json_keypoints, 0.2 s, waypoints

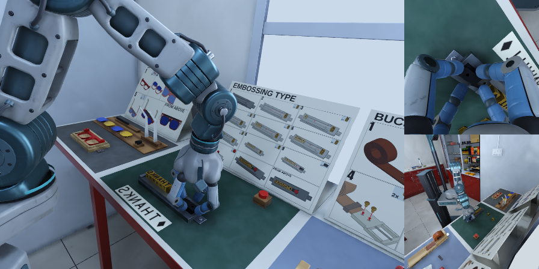R 331 -363 35, 12 13 -98, 70 70 17, 41, tips 0 -30 156, 23 0 154, 0 30 157, -22 0 154. Base. Camera -135 -365 401, 93 -3 -38, 0 -100 7
{"arm": {"points": [317.1, -378.2, 153.1, 310.1, -384.5, 29.6, 352.8, -341.8, 40.2], "thumb": [0.0, -30.3, 156.3], "index": [22.6, 0.0, 153.8], "middle": [0.0, 30.1, 156.6], "ring": [-22.2, 0.0, 153.9]}, "base": [0.0, 0.0, 0.000]}

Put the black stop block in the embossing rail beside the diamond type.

{"arm": {"points": [297.4, -397.6, 153.4, 309.2, -385.6, 30.5, 350.2, -344.4, 54.6], "thumb": [0.0, -31.3, 157.3], "index": [29.6, 0.0, 156.8], "middle": [0.0, 31.0, 157.6], "ring": [-29.2, 0.0, 156.9]}}
